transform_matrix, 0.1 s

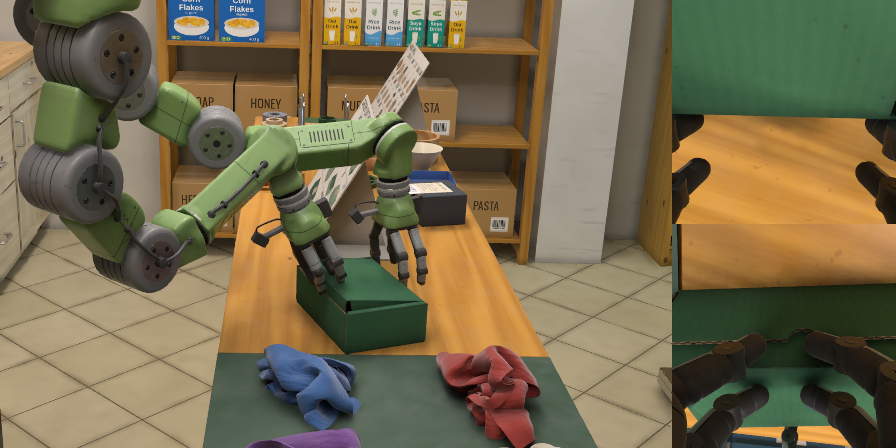R 491 -21 941, 40 0 -92, 0 100 0, 23, tips 19 -18 147, 18 21 148, -18 18 146, -18 -18 147. L 662 45 910, 11 -3 -99, 0 100 -3, 99, tips 19 58 146, 18 -58 146, -18 -57 146, -18 57 146. Base. Camera -119 -1510 1592, 37 87 -33, 93 -38 3
right matrix: -0.917 -0.001 0.399 0.491 -0.002 1.000 -0.003 -0.021 -0.399 -0.004 -0.917 0.941; gripper: 0.023; thumb: 0.019 -0.018 0.147; index: 0.018 0.021 0.148; middle: -0.018 0.018 0.146; ring: -0.018 -0.018 0.147
left matrix: -0.994 0.001 0.107 0.662 -0.002 1.000 -0.026 0.045 -0.107 -0.026 -0.994 0.910; gripper: 0.099; thumb: 0.019 0.058 0.146; index: 0.018 -0.058 0.146; middle: -0.018 -0.057 0.146; ring: -0.018 0.057 0.146
base: 0.000 0.000 0.000

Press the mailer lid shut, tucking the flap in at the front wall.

right matrix: -0.952 0.004 0.305 0.488 0.003 1.000 -0.002 -0.021 -0.305 -0.001 -0.952 0.931; gripper: 0.020; index: 0.018 0.019 0.147; middle: -0.018 0.019 0.146; ring: -0.018 -0.019 0.147
left matrix: -0.994 0.000 0.105 0.662 -0.003 1.000 -0.026 0.045 -0.105 -0.026 -0.994 0.910
